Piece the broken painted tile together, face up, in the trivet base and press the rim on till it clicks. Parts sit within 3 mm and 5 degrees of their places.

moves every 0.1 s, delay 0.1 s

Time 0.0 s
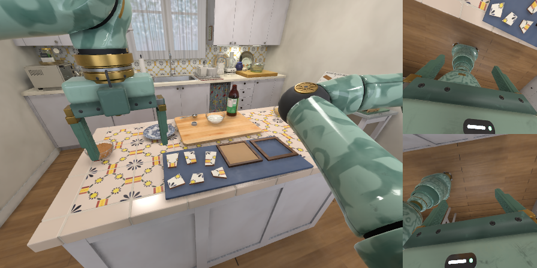C531 R624565312500600500592500538110e555526329 L469542311500600500592500538110e415500264 E477531

hold
L500500499 B501498499
B504491497
R501500500 B508482495
B511473492
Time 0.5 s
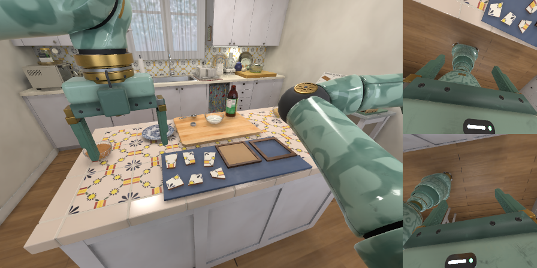C530 R624564312500600500592500538110e556526330 L469542311501600500592499538110e416500265 E477531

B514465489
B518458486
B521451484
B523445482
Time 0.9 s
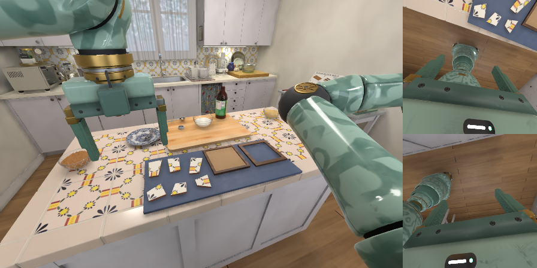C530 R624564312500600500592500538110e556526330 L469542311501600500592500538110e415500265 E477531

B524441481
B525438480
B526436480
B526436480
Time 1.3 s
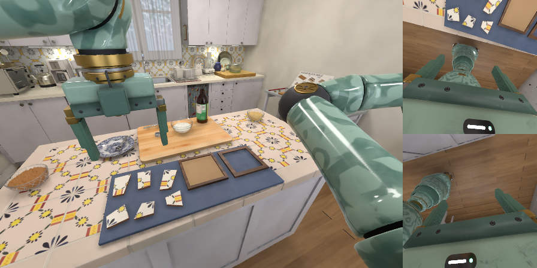C530 R624565312500600500592500538110e556526329 L469542310500600500592500538110e415500264 E477531

B526438481
B525441481
B523445482
B520450484
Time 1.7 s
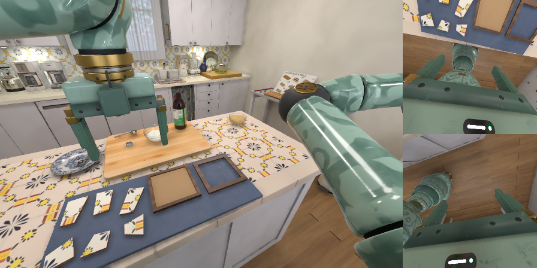C531 R624565312500600499592500538110e555526329 L469542310500600499592500538110e415500264 E477531

B518456486
B515464489
B512473491
B508481494
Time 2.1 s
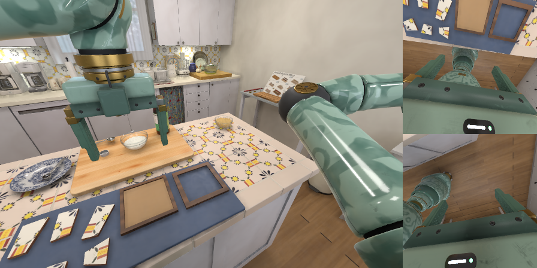C531 R624565312500600499592500538110e555526329 L469542310500600499592500538110e414500263 E477531

L498499498 B504490497
hold
hold
hold
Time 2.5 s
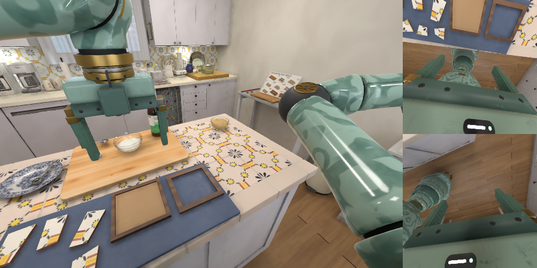C531 R624565312500600500592500538110e556526329 L469542311500600500592500538110e415500264 E477531

hold
hold
hold
hold
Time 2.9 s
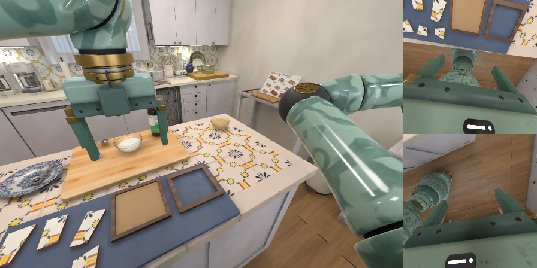C531 R624565312500600500592500538110e555526329 L469542311500600500592500538110e415500264 E477531

E503502
E521515
E551536
E583559
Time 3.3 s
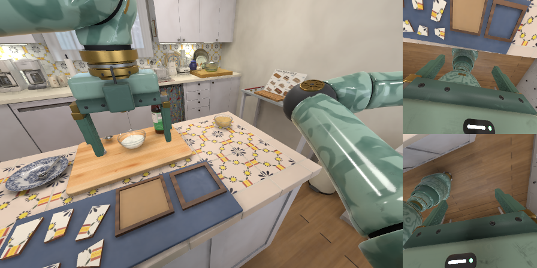C534 R630564303500600500595500531110e563525325 L475541313500600500595500531110e418499271 E482534

E603573
E603573
E583559
E551536
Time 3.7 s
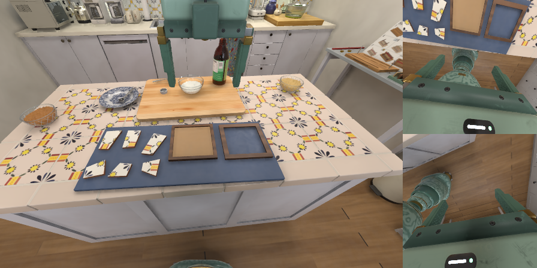C549 R647559253500600500600500494110e593520299 L508536320500600499600500494110e439494302 E503549

hold
hold
hold
hold
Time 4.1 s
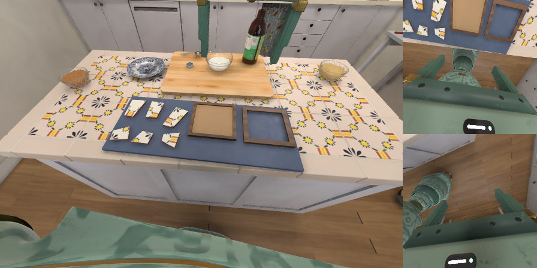C554 R649557236500600500598500481110e601519288 L519535320500600499598500481110e448493311 E511554

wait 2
L498502500500500500460
L495505500500501500460
L489510501500501500466
L483516502500501500500
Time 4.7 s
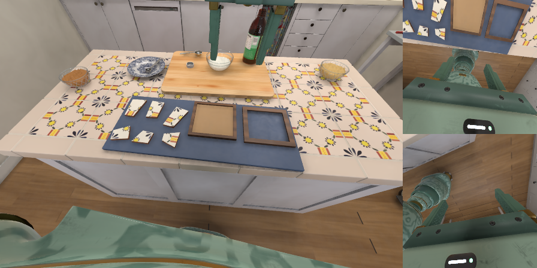C554 R649557236500600500598500481110e601519288 L516537321500600500598500481065e445494312 E511554

L476524504500502500500
L470530505500503500500
L464536505500504500500
L459542506500504500500e459535509
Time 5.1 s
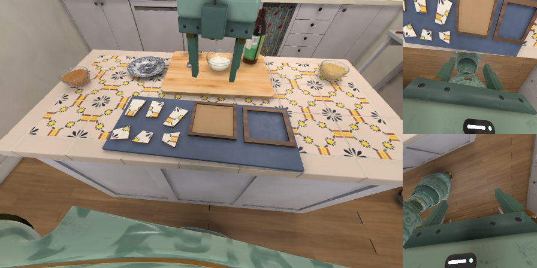C554 R649557236500600500598500481110e601519288 L504550323500600500597500477065e432503316 E511554

L454546507500505500500
L452549508499505500500
L450551508499505501500
L450552507500505501500
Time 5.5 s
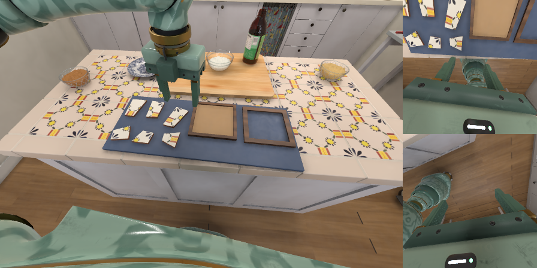C554 R649557236500600500598500481110e601519288 L484571326501600499595499470065e412521316 E511554

L452549507500505500500
L454547507500505500500e460539479
L458543506500504501500e466534478
L463538506501503501500
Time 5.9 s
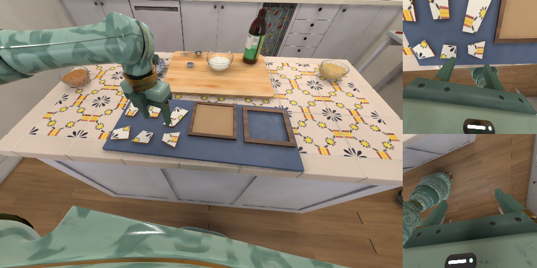C554 R649557236500600500598500481110e601519288 L464591329501600499593499463065e395537308 E511554

L469531505501503500500
L475525503500503500500
L482518503
L488512502
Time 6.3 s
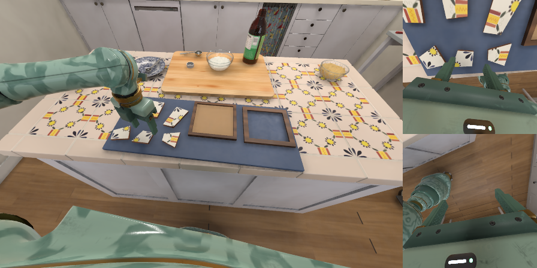C554 R649557236500600500598500481110e601519288 L453603331500600499591499459065e387544301 E511554

L493507501501500500500
hold
L499500500
hold
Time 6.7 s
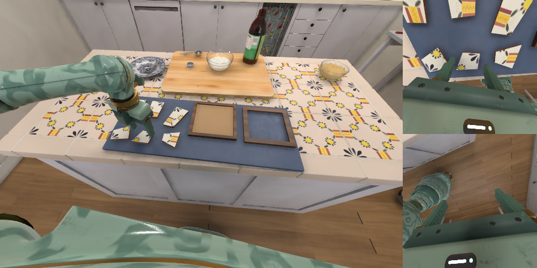C554 R649557236500600500598500481110e601519288 L451605331500600500591500459065e386545300 E511554

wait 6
L501499499
hold
hold
hold
hold
R500500498499501500500
R501500496498502500500
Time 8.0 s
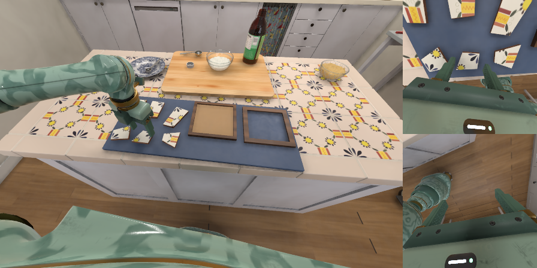C554 R649557236500600499598500481110e601519288 L451605331500600500591500459065e386544300 E511554

R502499493497504499500
R502499490495506498500
R502499488494508498500e503509500
R503498485493509498500e504508499
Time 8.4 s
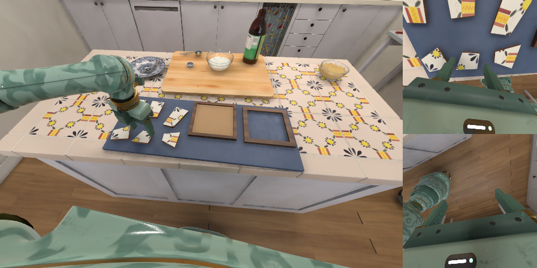C554 R649557233501600493597497474110e602523288 L451605331500600500591500459065e386544300 E511554

R504496482491511497500e505512499
R504495480489513496500e505515499
R504494478488514495500e507520498
R505492476487515494500e508522497
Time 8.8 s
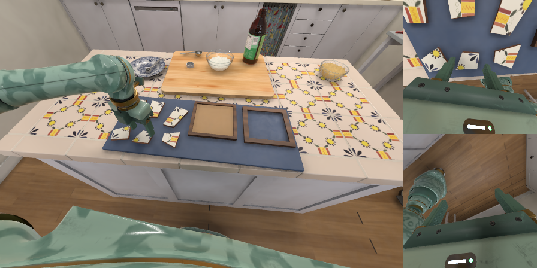C554 R651556225504598479590488459110e605529287 L451605331500600500591500459065e386544300 E511554

R505489474485516492500e508524496
R505486473484517490500e507524495
R504482473483518488500e508525493
R505478474481519486500e508527492
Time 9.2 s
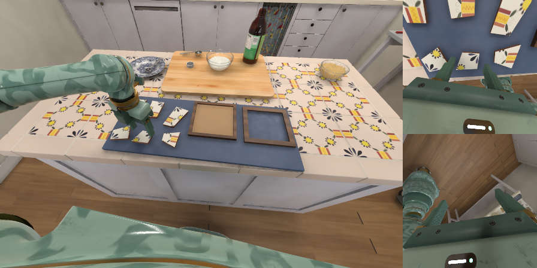C554 R653550214508590457575466443110e609539285 L451605331500600500591500459065e386544300 E511554

R506471477478517484500e507531491 L500500500
R509462490475511484500e503533492
R513454517471498487500
R516454553467483496500
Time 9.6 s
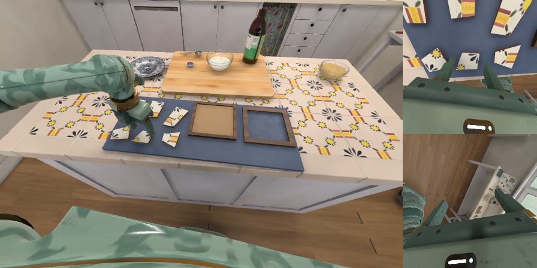C554 R656536208515567427552432448110e609552283 L451605331500600500591500459065e386544300 E511554

R512462585466473507500e463533515
R502471606464468514500e454531517
R489480616463467516500e448530515
R474489622461468515500e444528511
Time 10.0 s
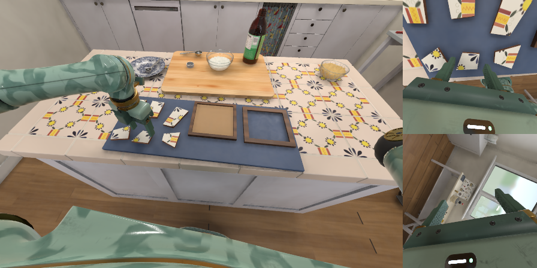C554 R660521245543529415568427510110e591565289 L451605331500600500591500459065e386544300 E511554

R457497624459469514500e440527506
R438505624458470512500e436526501
R418512620457471510500e433523496
R398516611455472506500e432521489
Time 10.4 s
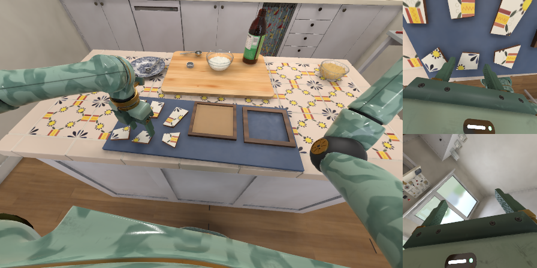C554 R639521298576493436559467574110e564576290 L451605331500600500591500459065e386544300 E511554

R384513591451479499500e439520482
R397502557447498485500e470523479
R436491520451522469500e516527481
R470490501460536459500e549527482
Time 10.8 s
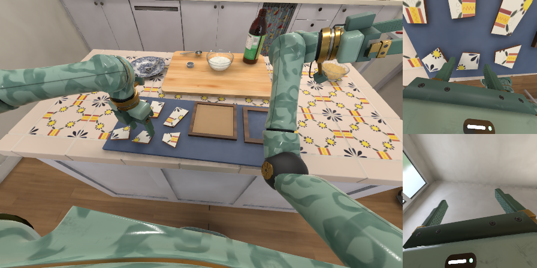C554 R596524331580449468548523584110e553586283 L452605331501600500591499459065e387544300 E511554

R478495499467542454500e563522480
R468499504472542451500e565515478
R455504510477542448500e566509475
R448514515482542445500e566502474
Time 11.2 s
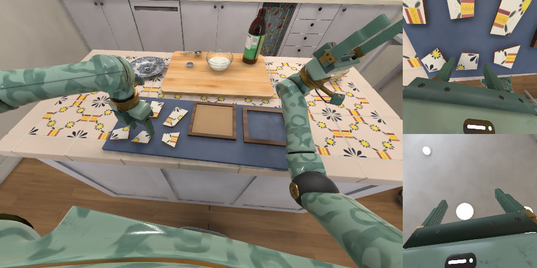C554 R583523332508403477595501531110e578593273 L451605331500600500591500459065e386545300 E511554

R449530519487542444500e564496471
R456551521492542442500e562490467
R470571521497541439500e561483464
R489583519502538439500e558477463
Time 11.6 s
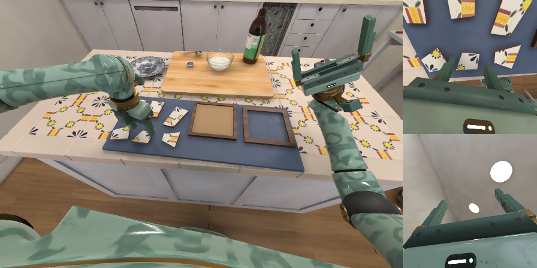C554 R563540341430430514568429482110e604590260 L451605331500600500591500459065e386544300 E511554

R500572517509535444500e551472468
R495536518514528459500e537471482
R481495518516520478500e521474499
R470472517514516491500e511478509
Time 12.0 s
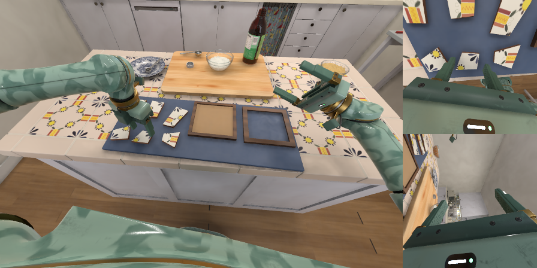C554 R560563349414481547496411456110e619579253 L451605331500600500591500459065e386544300 E511554

R468466515509515498500e507480513
R475470515500514504500e506481513
R488478519486513513500e504483512
R503488525472511523500e503486510
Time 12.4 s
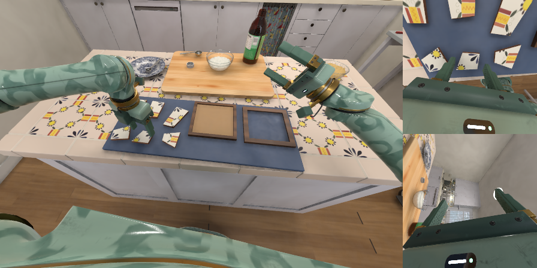C554 R549551356425477563487413453110e621572258 L451605331500600500591500459065e386544300 E511554

R514497528463509532500e501488509
R519506528459508538500e501490508
R519513525458507539500e500492507
R517519520457507539500e500492507
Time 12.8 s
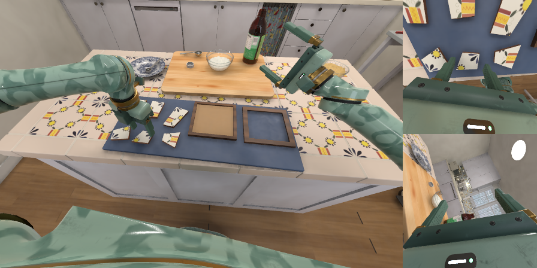C554 R555552368444486582531405505110e621568261 L451605331500600500591500459065e386544300 E511554

R513525516456507539500e500491507
R509529510457508537500e500492507
R504531504458508535500e500492506
R500531497459508533500e500492506
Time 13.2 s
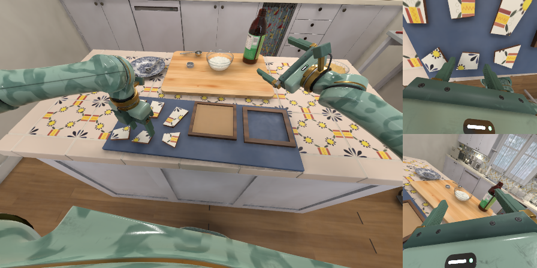C554 R560563374455513588576455546110e621564264 L451605331500600500591500459065e386544300 E511554

R497531491459508531500e500491506
R494529486460508528500e500491506
R491526482461508526500e499491506
R488524478461508524500
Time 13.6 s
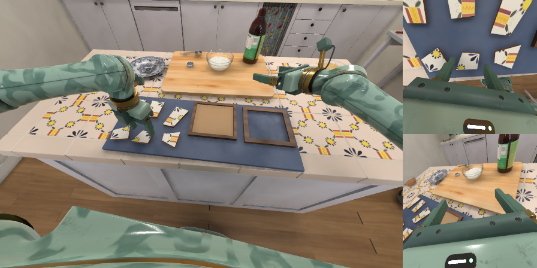C554 R558577369452542577588522542110e621561266 L451605331500600500591500459065e386544300 E511554

R486520474462507522500
R486516471463507520500
R488513470464506516500
R491512469465504510500
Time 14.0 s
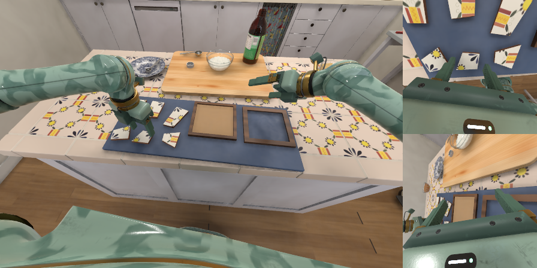C554 R552585358443562554577564507110e621558268 L451605331500600500591500459065e386544300 E511554

R498511471470502502500e497490508
R507510476477499494500e497490508
R516510482484496488500e496489510
R521508488489495484500e496489509
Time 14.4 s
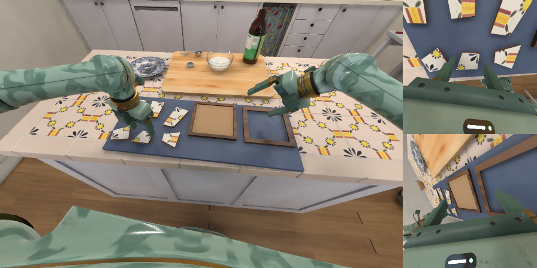C554 R553590347445579527577561479110e620553271 L451605331500600500591500459065e386545300 E511554

R524506492492495483500e496489509
R526504494494494483500e496489508
R526502495494494484500e496490507
R525500496495495485500e496490507
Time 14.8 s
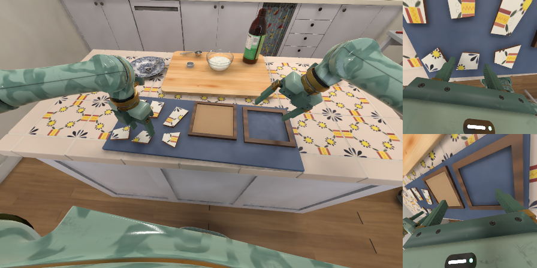C554 R564593343463592513590539480110e619549274 L451605331500600500591500459065e386544300 E511554

R524499496496496486500e497491506
R523498497497496487500e497491506
R521497498497497488500e497492505
R519496498497497489500e497493504
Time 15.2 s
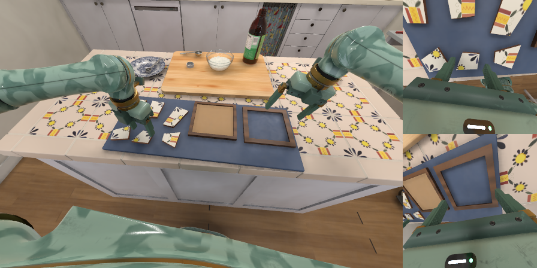C554 R573593342479598506596521483110e618546275 L451605331500600500591500459065e386544300 E511554

R516495498497497490500e497494504
R514495498498498492500e498495503
R512496499498499493500e499497501
R511496499499499495500
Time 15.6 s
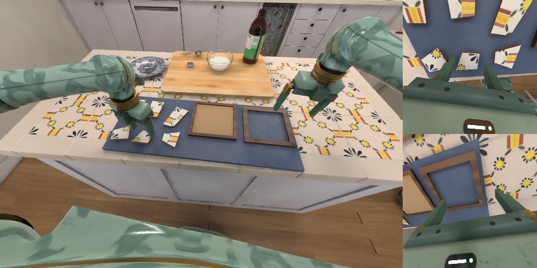C554 R581591341494600502599506486110e617543277 L451605331500600500591500459065e386544300 E511554

R508497499499499496500
R505497499499499497500
hold
R501499500
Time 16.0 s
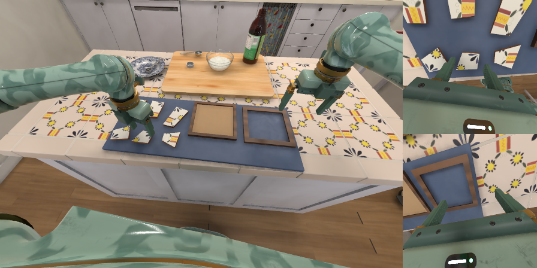C554 R583589341500600500599500488110e617542277 L451605331500600500591500459065e386544300 E511554

hold
hold
hold
L499503500
R500500499 L499508500
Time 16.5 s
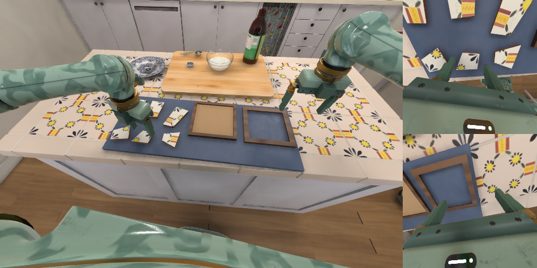C554 R584589341500600500599500488110e617542277 L451605331500600500591500459065e386545300 E511554

L499512500
L500513500500500501500
L500511500
L500508500
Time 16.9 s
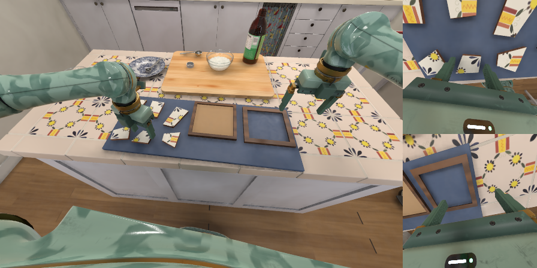C554 R584590341500600500599500488110e617542277 L451610332499600500591500459065e387547300 E511554

L500504499
L500502499500500500470
hold
hold
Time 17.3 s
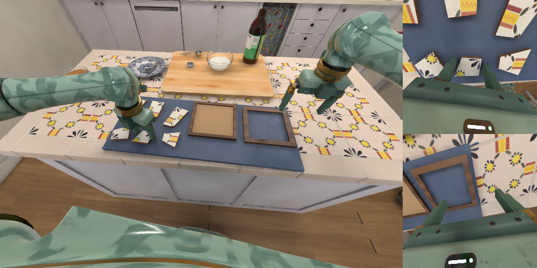C554 R584590341500600500599500488110e617542277 L451612332499600500591501459049e387548300 E511554

hold
R499500500500500500460 L499499500
R500503500500500500460 L499494500
R500509499500500500460 L500487500
